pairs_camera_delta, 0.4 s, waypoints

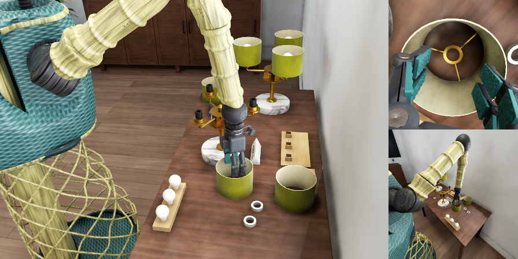R 148 133 1329, 7 84 54, 22 51 -83, 70. Base. Camera 937, -7 -84 -53

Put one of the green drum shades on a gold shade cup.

position x=+1 y=+13 z=+9 rotation rx=+0.0 ry=+0.1 rz=-0.2 | base forward=+0 left=+0 turn_left=+0.0
